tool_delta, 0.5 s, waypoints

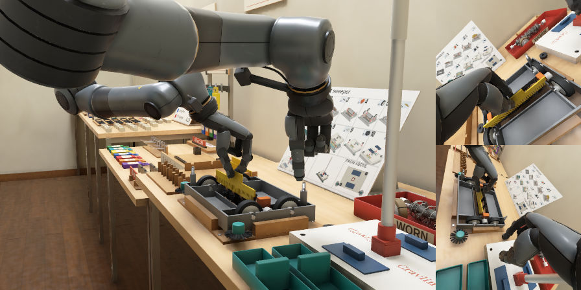R 139 157 720, 0 100 0, 35 0 94, 16, tips 17 24 123, 25 68 125, 6 44 75, -13 40 66. L 36 210 941, 3 100 0, -96 2 -29, 0, tips 17 -38 123, 24 -54 125, 6 -52 125, -13 -42 57. Base. Camera 1130, 0 16 99, 100 0 0

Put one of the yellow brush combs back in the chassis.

R500500500t500500500i500500500m500500500r500500500 L503505502505500502500t501494497i500504498m500504498r500501501 B500500500
